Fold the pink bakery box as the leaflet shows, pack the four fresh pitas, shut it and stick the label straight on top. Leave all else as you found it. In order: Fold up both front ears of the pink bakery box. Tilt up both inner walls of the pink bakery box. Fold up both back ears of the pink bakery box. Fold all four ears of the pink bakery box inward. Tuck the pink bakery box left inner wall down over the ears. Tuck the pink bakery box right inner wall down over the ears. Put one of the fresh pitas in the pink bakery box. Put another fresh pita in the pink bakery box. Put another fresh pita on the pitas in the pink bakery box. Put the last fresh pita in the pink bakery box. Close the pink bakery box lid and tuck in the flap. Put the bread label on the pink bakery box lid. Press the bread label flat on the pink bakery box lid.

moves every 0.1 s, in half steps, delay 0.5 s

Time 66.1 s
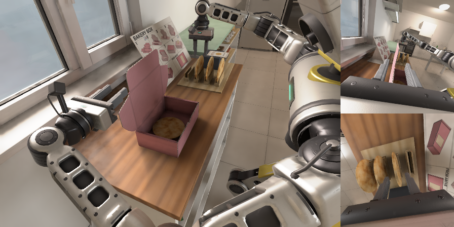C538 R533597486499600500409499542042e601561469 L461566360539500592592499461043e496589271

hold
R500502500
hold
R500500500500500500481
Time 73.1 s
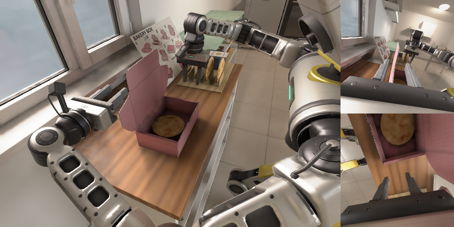C538 R517595420496600501408496540044e572562459 L461566360539500592592498461043e496589271

R554498613
R551512614499500497495
R551522614
R546524606499502497500
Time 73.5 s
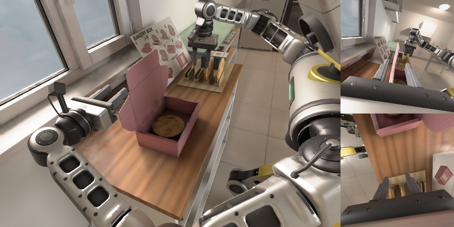C538 R529589444497600500408497540044e593556467 L461566360539500592592498461043e496588271

R527516567
R509506523
hold
R498500499
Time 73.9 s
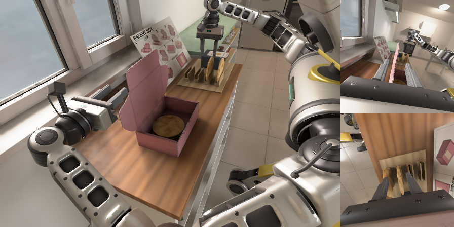C538 R541589469499600499409500540042e607559469 L461566360539500592592499461043e496588271

hold
hold
hold
hold
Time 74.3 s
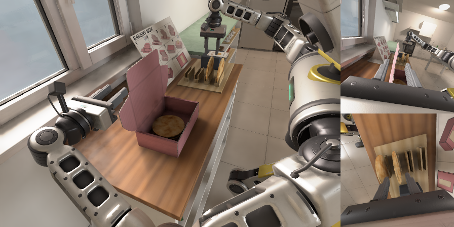C538 R546592480500600499409501541042e613561469 L461566360539500592592499461043e496588271

R500526500502500501500
R501550498502502504500
R501556498502502504500
R500544500e516504498
R500526500
hold
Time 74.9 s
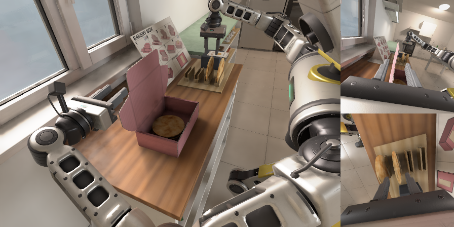C538 R546592480500600499409500541042e613561469 L461566360539500592592499461043e496588271

R500500500
R499500502500500500484
hold
R500502500
